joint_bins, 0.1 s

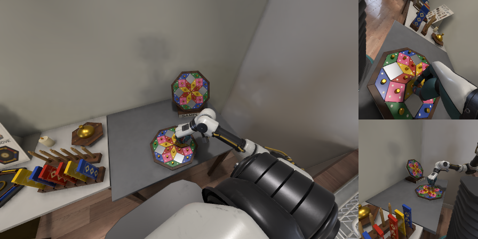R joints -12 48 128 67 -69 -32, 349 -256 835, 2 2 -100, 52 85 3, 0, tips 15 34 124, 17 52 126, 7 44 66, -10 42 59, -22 41 53. Torso joints 338. Base. Camera 76 -48 1435, 53 -37 -76, -55 -84 2

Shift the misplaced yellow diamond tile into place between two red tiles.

126 126 130 123 129 125 1 128 128 128 128 127 128 128 128 128 128 128 128 128 128 128 128 128 128 128
